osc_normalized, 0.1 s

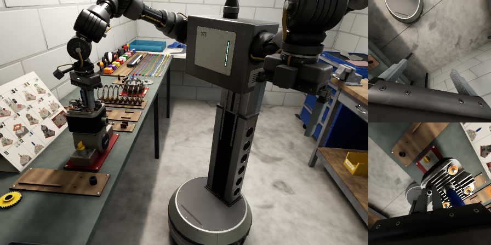R 626 -144 1067, 0 0 -100, 30 -95 0, 12. L 439 486 1226, 0 0 -100, 0 100 0, 110. Base. Camera 878 670 1442, -58 -65 -49, -76 65 5

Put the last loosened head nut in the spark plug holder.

[0.000, -0.001, 0.006, 0.000, -0.002, 0.341, 1.00, 0.000, 0.000, 0.000, 0.000, 0.000, 0.000, -1.00, 0.000, 0.000, 0.000]
